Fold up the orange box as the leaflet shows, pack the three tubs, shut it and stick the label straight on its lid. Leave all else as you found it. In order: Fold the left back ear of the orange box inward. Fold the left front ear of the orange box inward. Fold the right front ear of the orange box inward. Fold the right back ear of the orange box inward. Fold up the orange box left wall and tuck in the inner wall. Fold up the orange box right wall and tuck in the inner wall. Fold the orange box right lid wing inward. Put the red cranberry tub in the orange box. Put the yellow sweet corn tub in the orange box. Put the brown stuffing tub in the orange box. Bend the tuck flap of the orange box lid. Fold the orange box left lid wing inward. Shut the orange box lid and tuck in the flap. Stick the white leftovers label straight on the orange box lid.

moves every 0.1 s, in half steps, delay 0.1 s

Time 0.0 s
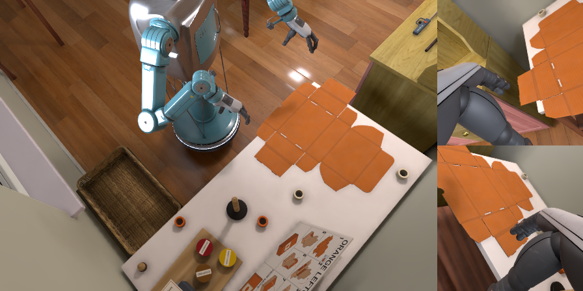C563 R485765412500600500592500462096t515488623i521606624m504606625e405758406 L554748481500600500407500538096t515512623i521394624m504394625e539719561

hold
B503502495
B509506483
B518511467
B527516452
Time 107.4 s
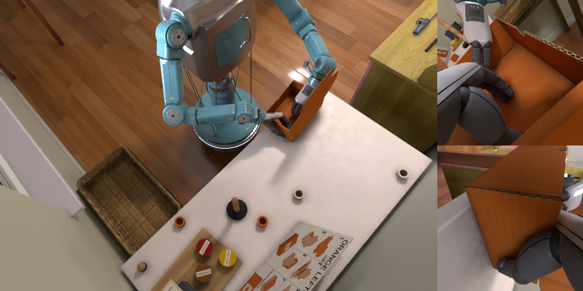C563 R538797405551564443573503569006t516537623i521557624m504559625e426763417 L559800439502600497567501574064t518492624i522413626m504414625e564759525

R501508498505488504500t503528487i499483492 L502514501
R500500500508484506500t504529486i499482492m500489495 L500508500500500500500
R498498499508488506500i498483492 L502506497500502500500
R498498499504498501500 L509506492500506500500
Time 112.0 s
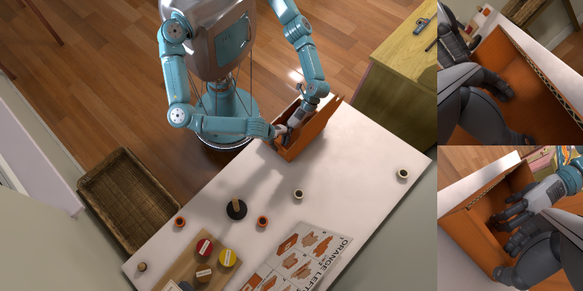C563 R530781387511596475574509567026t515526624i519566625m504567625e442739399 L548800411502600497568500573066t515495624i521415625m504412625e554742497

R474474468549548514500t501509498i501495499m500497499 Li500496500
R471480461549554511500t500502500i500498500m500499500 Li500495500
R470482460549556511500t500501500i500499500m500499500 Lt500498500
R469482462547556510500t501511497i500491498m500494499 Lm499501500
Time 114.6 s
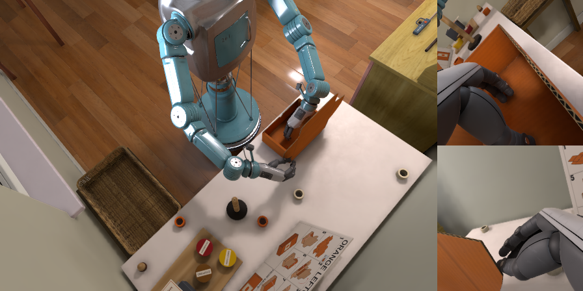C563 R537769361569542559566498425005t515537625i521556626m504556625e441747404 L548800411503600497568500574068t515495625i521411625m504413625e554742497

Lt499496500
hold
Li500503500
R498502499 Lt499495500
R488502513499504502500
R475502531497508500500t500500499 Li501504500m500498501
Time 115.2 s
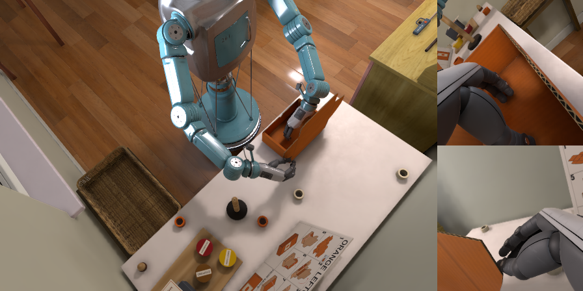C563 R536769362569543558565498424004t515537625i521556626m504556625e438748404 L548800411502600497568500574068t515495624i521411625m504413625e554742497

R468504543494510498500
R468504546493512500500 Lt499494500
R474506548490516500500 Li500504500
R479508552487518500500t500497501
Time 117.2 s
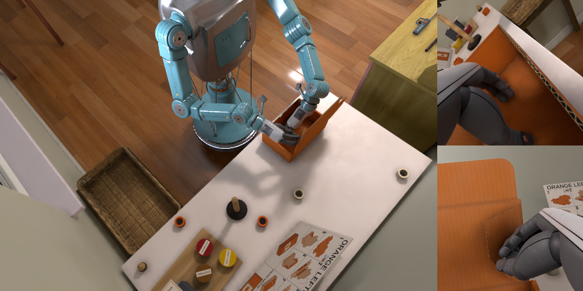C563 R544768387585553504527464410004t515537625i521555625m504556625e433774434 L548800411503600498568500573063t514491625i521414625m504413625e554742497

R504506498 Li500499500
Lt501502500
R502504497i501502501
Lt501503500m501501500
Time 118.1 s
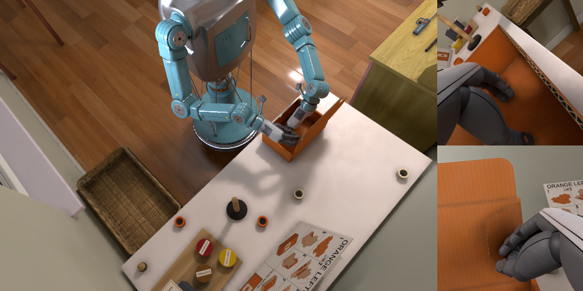C563 R539768390583555509532468411020t515530625i522566625m504564625e426773431 L548800411503600497568500573063t515491624i521414625m505413625e554742497

R424496526505466531500t500482500i499526497m500516500 Lt502506500i500497501
R419494515501462538500t500482500i499526497m500518500
R416496505499464542500t500482500i500514500m500519500 L505518506t502508500i500495500m500498500
R416498483491478543500t500485500i500504502m500515500 L507484508t502509500i500493500m500496500e523496512
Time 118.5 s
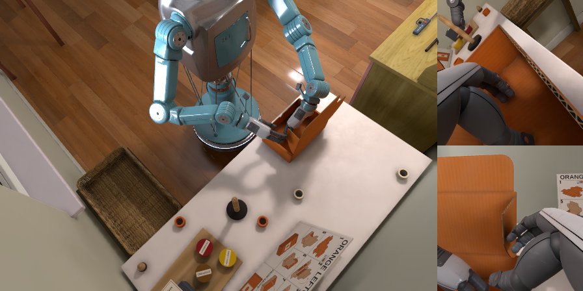C563 R521768395562574528559480422068t515508625i521597623m504586626e407754413 L548800411502600497568501573065t515493624i521413626m504413625e554742497

R419502462480492540500 L507444510t501510499i500492499e540484520
R421504452477500538500i500497502 L506406509t499502500i500497500e544474518
R420506451475502537500 L508400513t499497500i500501500m500503500e540472517
R422508450478504533500 L526416529498490499500t499490500i500508500m500509500
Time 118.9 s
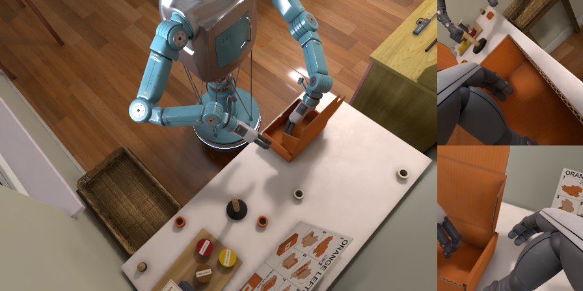C563 R506769386541589518565485426081t515499625i521595625m504594625e397739407 L549787413503600498568500574078t516501624i521407626m504410625e563738501

R427508451480504530500 L547432547498476499500t499487500i500511500m500512500
R436506455486504522500 L562442564502466504500t499488500i500511500m500512500
R440504456491504516500 L569444571507460515500t500488500i500511500m500512500
R442506457493504512500 L574444575511454526500t500490500i500512500m500511500
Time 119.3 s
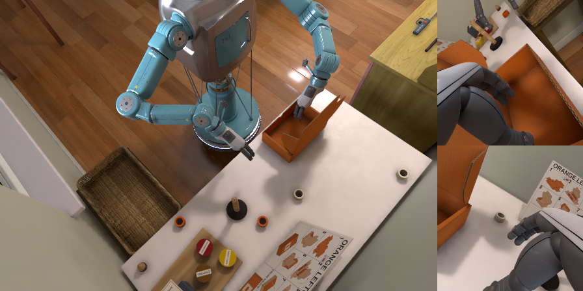C563 R491771376524597505566488426081t515499625i521594626m504594625e390728407 L560772424502600498553501585052t515487624i521419626m504423625e575737515

R444504458495504514500 L581444579515450536500t500490500i500512500m500505500
R444504458495504514500 L585442583513448542500t500491500i500506500m500504500
R443504456494504511500 L588440583510446544500t500497500i500504500e537486585
R442504457494504511500 L591436582504444548500t500497500e532486591
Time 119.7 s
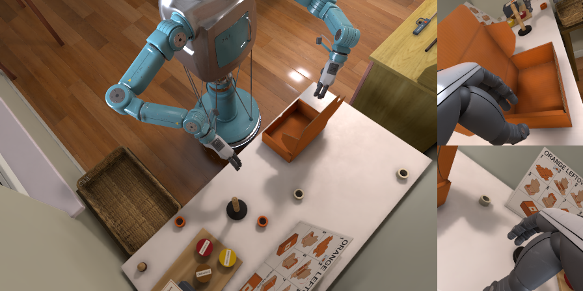C563 R477772365514599500564491424081t515499625i521594626m504594625e386716408 L578758443471596501513503599029t515475624i521431626m504432625e584735533

R444504458493504512500 L593434583500442550500t500496499i500505499m500502499
R444504458495504514500 L593434583499442552500t500499500i500501500m500501500
R447504461496504512500 L592436581496444549500m500499500
R466502475497504508500 L594444575490448544500t500501500m500499500
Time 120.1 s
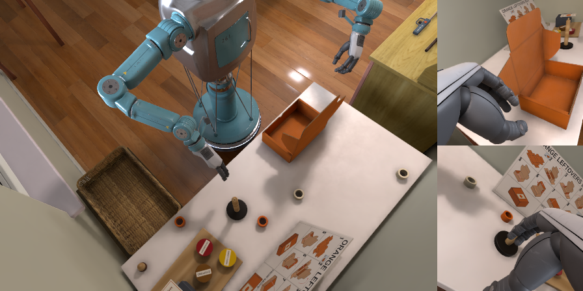C563 R465773356506600496563493423081t515499625i521594626m504594625e384706408 L596743460442579481470501595026t515474624i521433626m504433625e587733552

R487502490 L594454567484452538500
L595458563484456535500
L589462558485460531500
L555476536489474519500
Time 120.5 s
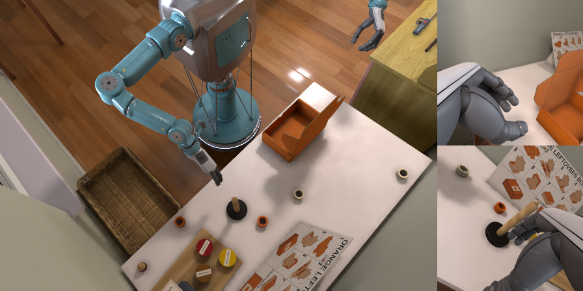C563 R463773355504600495562493422081t515499625i521594626m504594625e384705408 L613734472435561455443500582027t515474624i521433626m504432625e587733564

L520492513
hold
hold
hold
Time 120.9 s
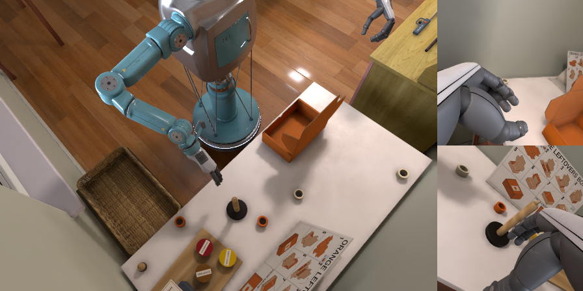C563 R463773355504600495562493422081t515499625i521594626m504594625e384705408 L617731475435556448437500578027t515474624i521433626m504432625e586733566

hold
hold
R499498502 L497498500
R498498503 L496498502
hold
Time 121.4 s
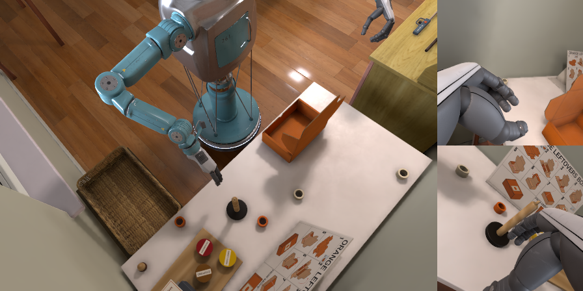C563 R463772355504600495562493422081t515499625i521594626m504594625e384704408 L617731475435556448437500578027t515474624i521433626m504432625e586733566

hold
R500500500
hold
B500498500
B502491500
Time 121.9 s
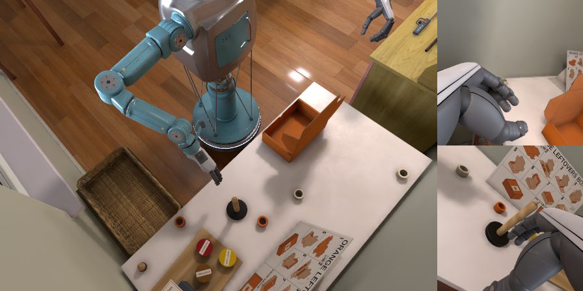C563 R462772355504600495562493422081t515499625i521594626m504594625e383704408 L617731474435556448437500578027t515474624i521433626m504432625e586733566

B506479501
B509466502
B511455503
B513447503
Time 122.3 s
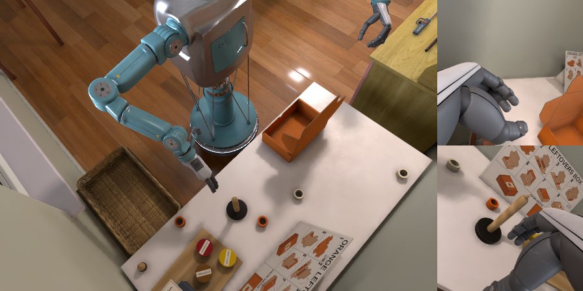C563 R457772343504600495563493422081t515499625i521594626m504594625e377704396 L610731464436556448437500578027t515474624i521433626m504432625e579733555

B515442503
B515441503
B515443503
B513449503
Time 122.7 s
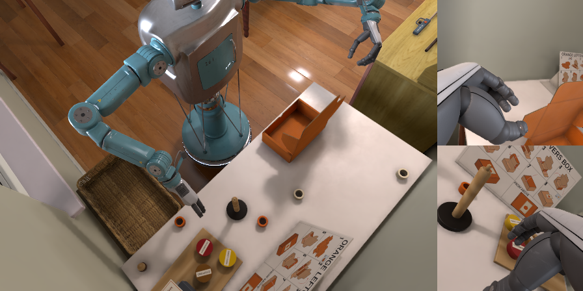C563 R445773320504600495563493423081t515499625i521594626m504594625e365704372 L597731442436556447436500577027t515474624i521433626m504432625e565733533

B511457502
B508468502
B505481501
B502493501
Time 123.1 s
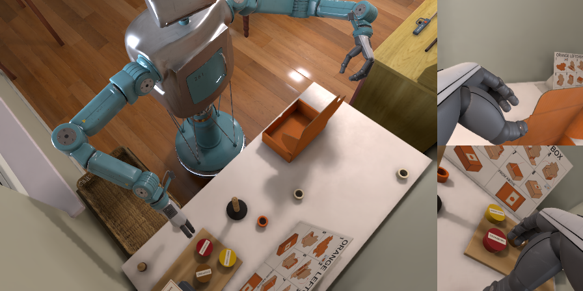C563 R438773306505600495564494423081t515499625i521594626m504594625e358704358 L590731429437556447436500577027t515474624i521433626m504432625e557733520

hold
hold
hold
hold
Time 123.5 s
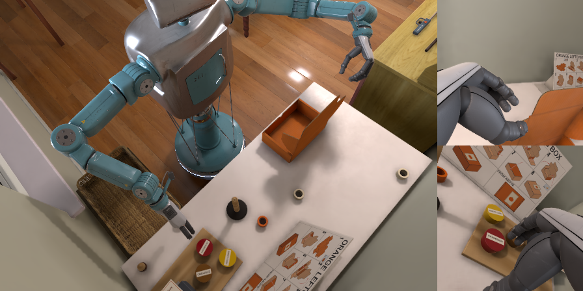C563 R439772307504600495564493423081t515499625i521594626m504594625e358704358 L590731430437556447436500577027t515474624i521433626m504432625e557733521

hold
hold
R521506475500502500500
R543512452502504501500
R552518444505504504500
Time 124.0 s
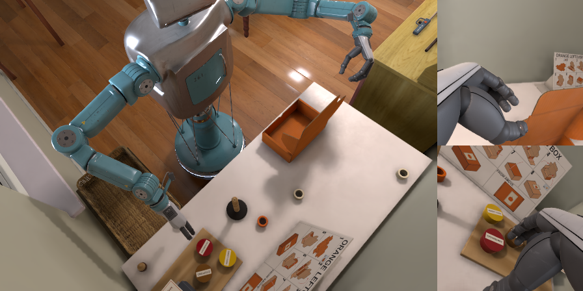C563 R441773303504600495563493423081t515499625i521594626m504594625e361720357 L590731430437556447436500577027t515474624i521433626m504432625e557733520

R555518446
R547524457502502504500
R533532465502502504500
R524538471502500504500
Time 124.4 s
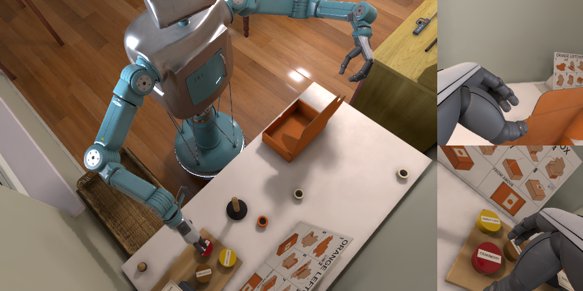C563 R451778294502600498562498421081t515499625i521594626m504594625e377736354 L590731429437556447436500577027t515474624i521433626m504432625e557733520

R519540474503500502500
R512526484
hold
R500500500
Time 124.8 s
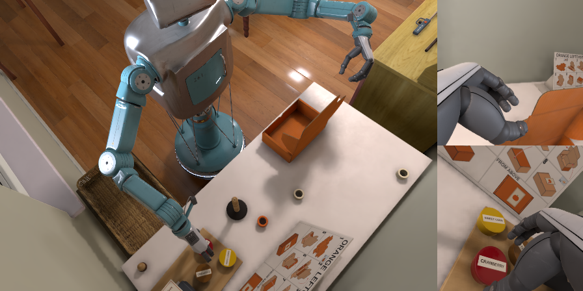C563 R455784289500600501562500421081t515499625i521594626m504594625e383739353 L590731429437556447436500577027t515474624i521433626m504432625e557733520

hold
hold
R498524499
R498546499
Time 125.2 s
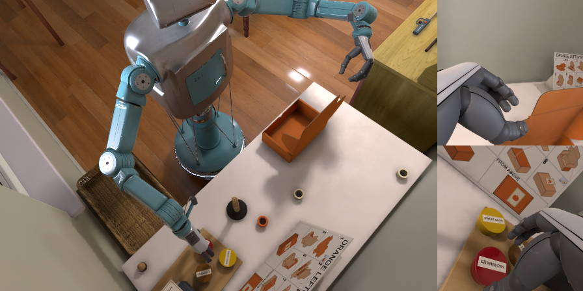C563 R455784289500600500562500421081t515499625i521594626m504594625e383740353 L590731429437556447436500577027t515474624i521433626m504432625e557733520

R500552500
R500540500t500501500i500498500m500497500
R500524500t500507500i500493500m500492500
R501512498t500510500i500489500m500488500
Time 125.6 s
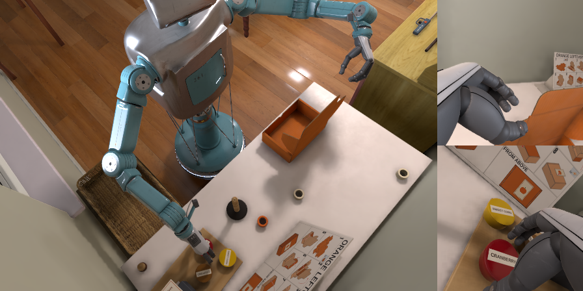C563 R455794289500600500562500421076t515501625i521592626m504591625e384743355 L590731429437556447436500577027t515474624i521433626m504432625e557733520

R500506500t500510500i500489500m500488500
R500504500t500510500i500490500m500495500
Rt500504500i500496500
Rt500502500i500499500m500499500
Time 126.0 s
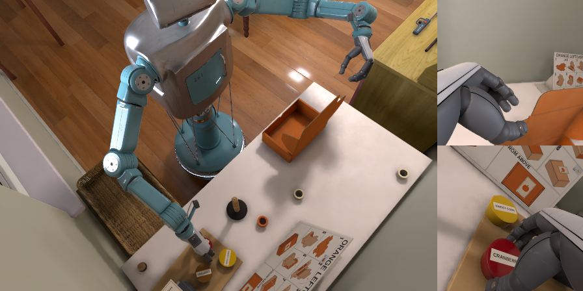C563 R455795289500600500562500421059t515508625i521582626m504582626e384744355 L590731429437556447436500577027t515474624i521433626m504432625e557733520

Rt500508499i500495499m500496499
Rt501514499i500491499m500494499
Rt501515499
R500480500t501517499i500489499m500492499
R500446500
R516422499i499489499
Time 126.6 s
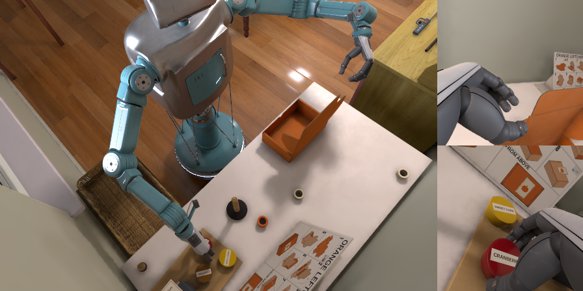C563 R455788289500600500562500421057t515509625i522581625m504580625e383742354 L590731429437556447436500577027t515474624i521433626m504432625e557733520

R542418501
R574436507
R604460514500496500500
R620480519500494500500
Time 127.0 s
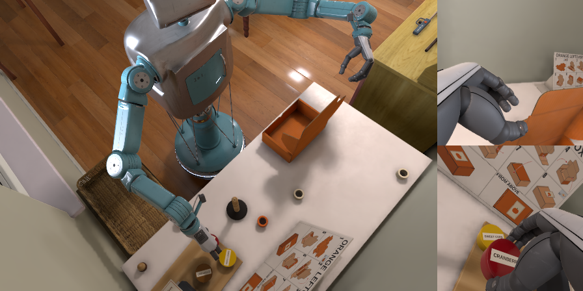C563 R469778291500600500563500422057t515509625i521581625m503580625e395740351 L590731429437556447436500577027t515474624i521433626m504432625e557733520

R625486523500494500500
R621488535500492500500
R614492557499490502500
R602496578497488500500e560504510
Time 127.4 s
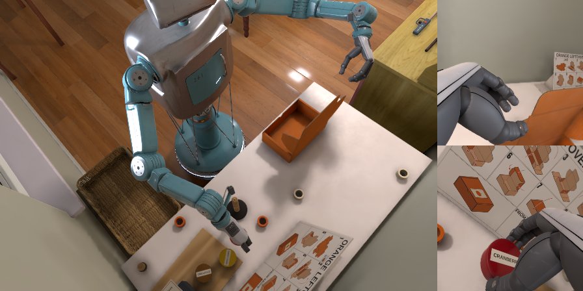C563 R494775299499600500567501426057t515509625i521581625m503580625e415741351 L590731429437556447436500577027t515474624i521433626m504432625e557733520

R587496594498486499500
R572496605501484498500
R562496615501484498500
R538496623498482499500
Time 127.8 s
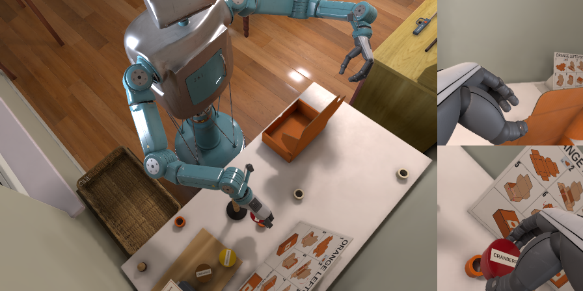C563 R511774324500600500576499435057t515509625i521581625m503580625e423744354 L590731429437556447436500577027t515474624i521433626m504432625e557733520

R511496630498480499500
R490494634500480497500
R485496635500480497500
R485496635500478497500
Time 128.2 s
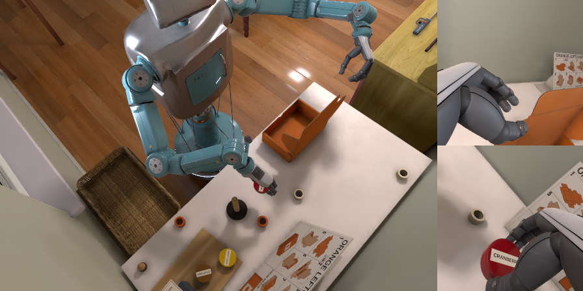C563 R510773348502600498583497445057t515509625i521581625m503580625e420751358 L590731429437556447436500577027t515474624i521433626m504432625e557733520

R489498636500476497500e497522518
R493498637498476496500e510522520
R498498638500476497500e521524525
R514498630501474498500
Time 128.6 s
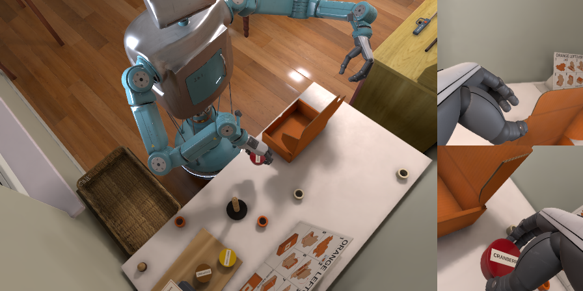C563 R508773377506600497591494460057t515509625i521581625m503580625e422756363 L590731429436556447436500577027t515474624i521433626m504432625e557733520

R539500616502472501500
R564504602500470503500
R582504591502470504500
R593506569502470504500
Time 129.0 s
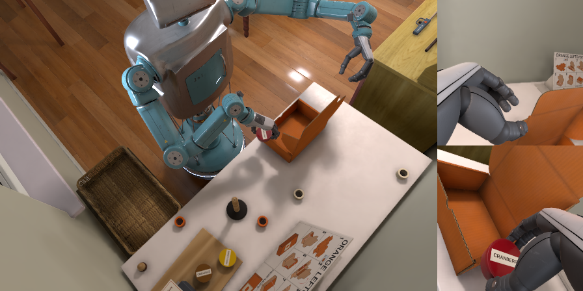C563 R520774400504600499598496480057t515509625i521581625m503580625e437757371 L590731429437556447436500577027t515474624i521433626m504432625e557733520

R603508539501472506500
R610512516501472506500
R610516506502472504500t500517498m501494499
R593532499502474501500e556456519
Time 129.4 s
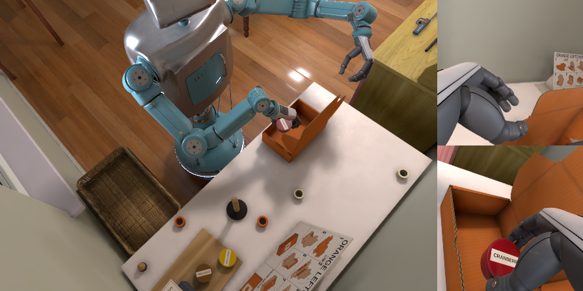C563 R544777406499600500600501503057t515509625i521581625m504580625e454750379 L590731429437556447436500577027t515474624i521433626m504432625e557733520

R566558492501480498500e533460502
R538578486500488497500e514478495
R517588487e502494497
R506578492501498498500e497506500
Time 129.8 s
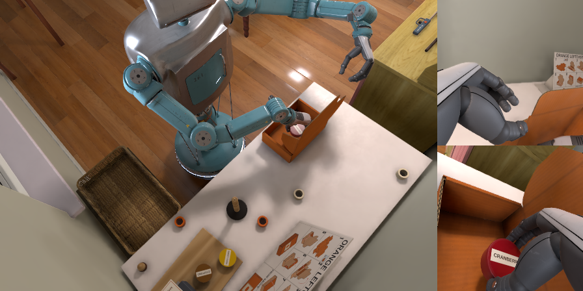C563 R551791405499600499599501511057t515509624i521581625m504580625e459744380 L590731429437556447436500577027t515474624i521433626m504432625e557733520

R502552494e497506500
R498528499t500509500i500495500m500497500e499502502
R498512499t500501500i500500501m500499500e498500499
Rt500499500i500501500m500501500
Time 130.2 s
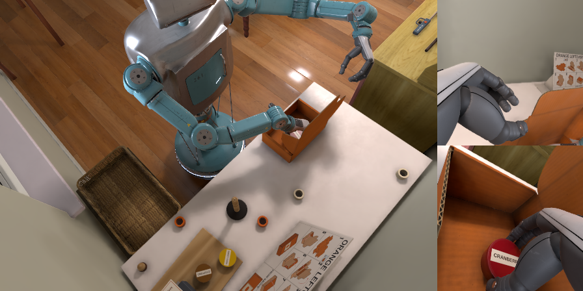C563 R552798405501600500599499511058t515508624i521581626m504581626e459745380 L590731429437556447436500577027t515474624i521433626m504432625e557732520

Rt500499500i500502500m500502500
Rt500498500i500502499m500502500
Rt500497500i500503500m500503500
Rt500497500i500506500m500506500
Rt500499500i500505500
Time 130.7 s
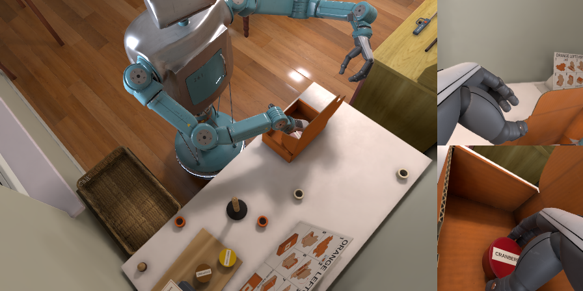C563 R552799405500600500599500511065t515505624i521586626m504585625e459745380 L590731429437556447436500577027t515474624i521433626m504432625e557733520

hold
hold
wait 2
R500458500
R497416500500502500500
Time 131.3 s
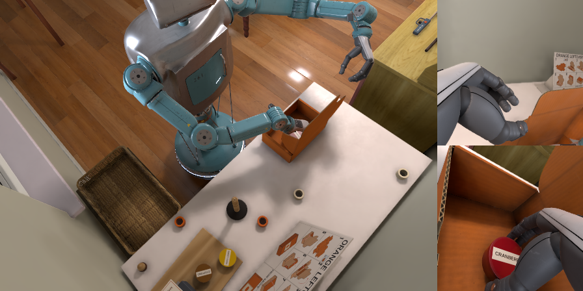C563 R551798405500600500599500511069t515505624i521589625m504588625e459744379 L590731429437556447436500577027t515474624i521433626m504432625e557733520

R488396503500506500500
R470406507500512500500
R436430510501520498500
R404458506500526497500t500498500i500502500m500503500
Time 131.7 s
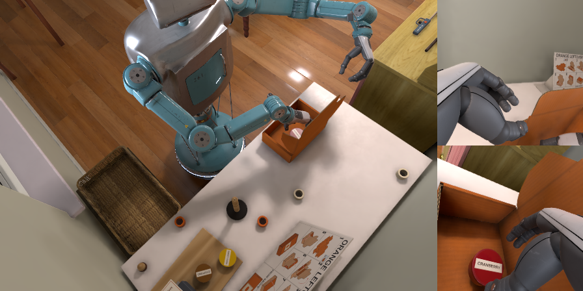C563 R547778406501600500600499505069t515505624i521589625m504588625e456740372 L590731429437556447436500577027t515474624i521433626m504432625e557733520

R382478502500530497500t500492500i500508500m500508500e431522452
R376488493500532497500t500493500e425522457
R383494460500532497500e412520455
R396498426500532497500e400512451
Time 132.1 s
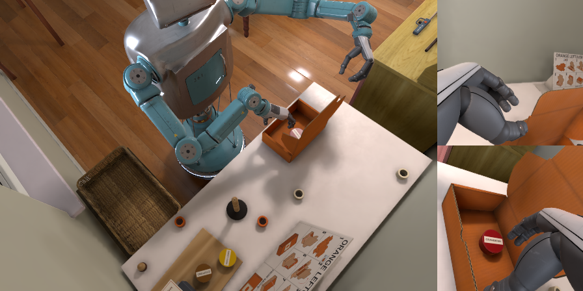C563 R523773404504600499598496483083t515498624i521596625m504595626e440745362 L590731429437556447436500577027t515474624i521433626m504432625e557732520

R418502399500530497500e401498452
R440502386500528500500
R471504374500526503500
R494504366501524506500
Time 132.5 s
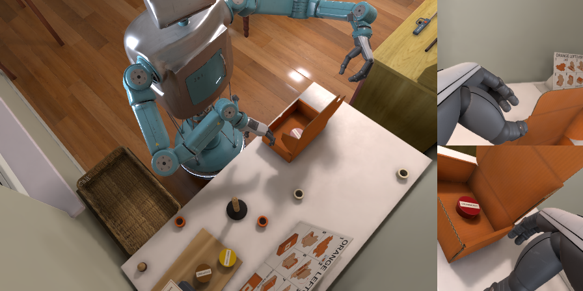C563 R508773383506600498593494463084t515497624i521596625m504596625e421743353 L590731429437556447436500577027t515474624i521433626m504432625e557733520

R506504360501524506500
R509502360502522504500
R512502362500522503500
R514502364500522503500e506476489
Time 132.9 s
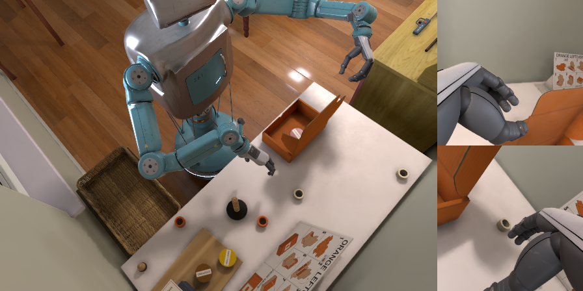C563 R509773350502600499584498446084t515497624i521596625m504596625e417738350 L590731429437556447436500577027t515474624i521433626m504432625e557733520

R514504364500520503500e516474492
R509504363502520501500
R488504369500520500500
R458506375499518502500
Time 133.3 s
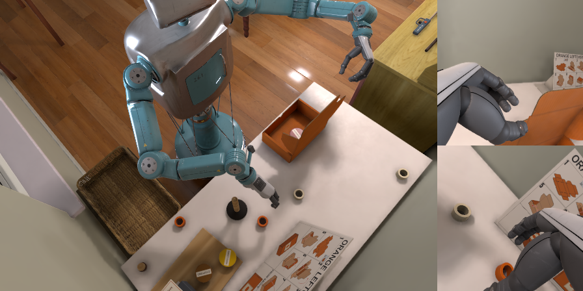C563 R511774325500600501576500435084t515497624i521596625m504596625e420734348 L590731429437556447436500577027t515474624i521433626m504432625e557732520

R438506382499516502500
R428506389498514499500
R417508401498514499500
R407510414498514499500e447490491
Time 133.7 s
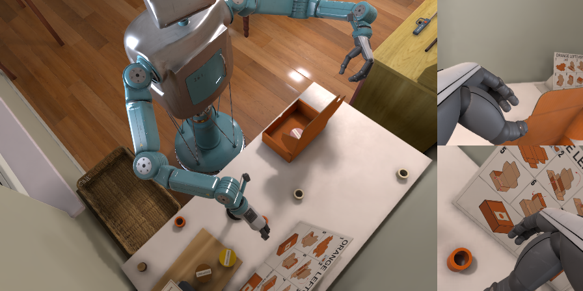C563 R498775301500600500568500427084t515497624i521596625m504596625e414732347 L590731429437556447436500577027t515474624i521433626m504432625e557733520

R410516423498512499500e453490493
R420524431500510500500
R436538442
R450546456
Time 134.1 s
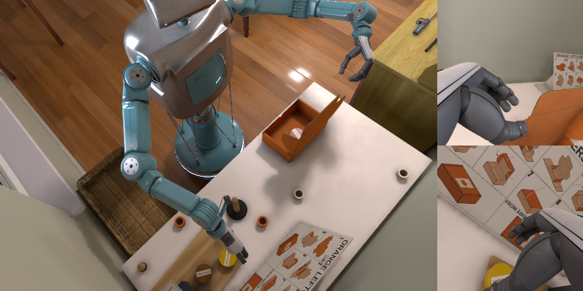C563 R481779284500600500562500422084t515497624i521596625m504596625e406731346 L590731429437556447436500577027t515474624i521433626m504432625e557732520

R473532475
R492512491
hold
hold
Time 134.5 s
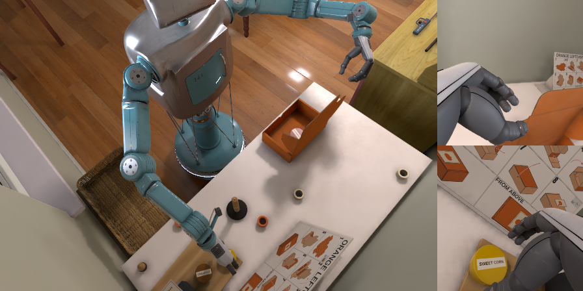C563 R476785280500600500562500422084t515497624i521596625m504596625e406732346 L590731429437556447436500577027t515474624i521433626m504432625e557732520

hold
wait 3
R502498501
hold
hold
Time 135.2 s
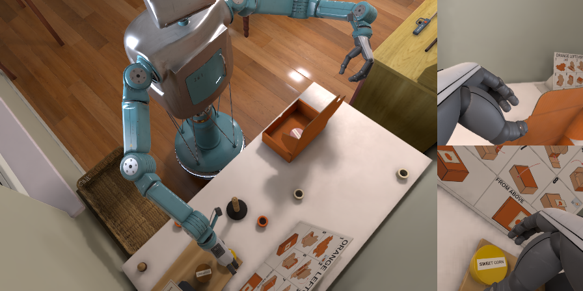C563 R476785280500600500562500422084t515497624i521596625m504596625e406732346 L590731429437556447436500577027t515474624i521433626m504432625e557732520

hold
R500522503
R501542506
R502548504
